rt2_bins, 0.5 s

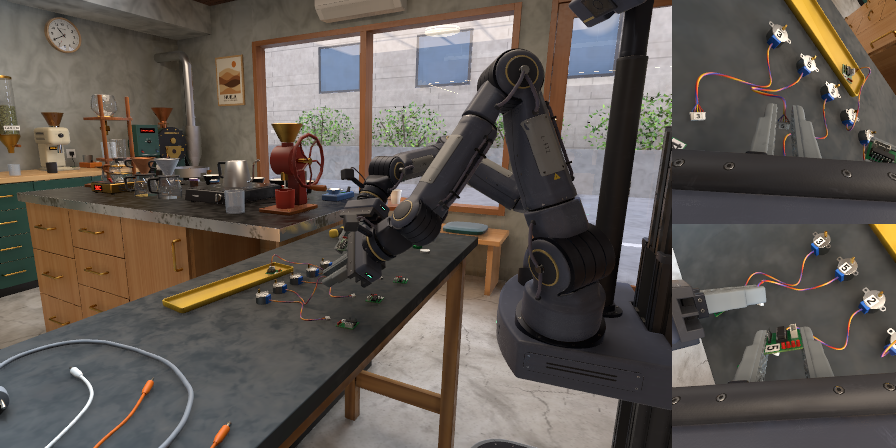R 499 209 102, 20 66 -73, 86 -47 -18, 31. L 495 303 64, 80 -7 -60, 32 -79 53, 14. Camera 148 1040 349, 40 -89 -21, -91 -41 0

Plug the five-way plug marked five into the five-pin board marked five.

0 109 158 128 131 173 79 206 138 133 140 101 117 69 236
